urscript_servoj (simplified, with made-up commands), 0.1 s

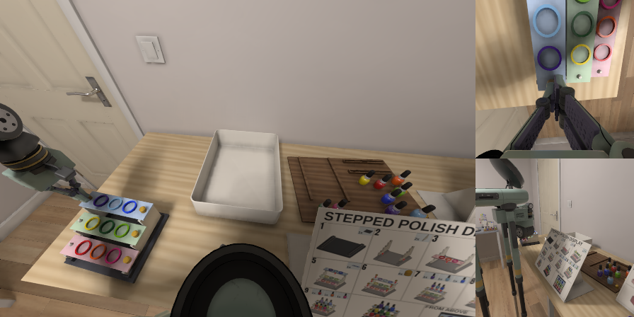R joints -114 102 78 96 77 100 117, 447 463 948, 1 1 -100, -98 21 -1, 0. Torso joints 618. Base. Camera 234 2 1348, 69 3 -73, 5 -100 0
servoj([-1.9866, 1.7766, 1.3578, 1.6762, 1.3496, 1.7452, 2.0479])
rq_move(255)
set_torso([0.618])
set_base([0.000, 0.000, 0.0000])

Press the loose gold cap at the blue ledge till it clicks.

servoj([-1.9897, 1.7730, 1.3647, 1.6867, 1.3542, 1.7397, 2.0432])
set_torso([0.617])
set_base([0.000, 0.000, 0.0002])
